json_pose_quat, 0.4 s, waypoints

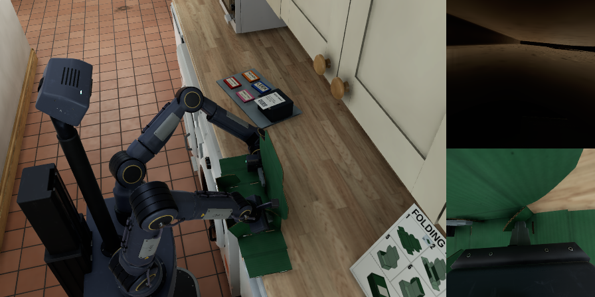R 505 -92 50, 54 27 -80, 2 -95 -31, 0. L 541 61 55, -11 -99 -7, 99 -11 0, 10. Base. Camera 233 -860 1164, 12 71 -69, 98 -21 -5
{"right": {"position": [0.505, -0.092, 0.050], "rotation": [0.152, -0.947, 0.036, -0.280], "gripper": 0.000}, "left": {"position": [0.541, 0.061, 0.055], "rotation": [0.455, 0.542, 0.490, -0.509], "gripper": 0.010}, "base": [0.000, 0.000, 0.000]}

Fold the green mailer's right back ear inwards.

{"right": {"position": [0.518, -0.075, 0.050], "rotation": [0.153, -0.947, 0.037, -0.279]}, "left": {"rotation": [0.457, 0.542, 0.491, -0.507], "gripper": 0.000}}
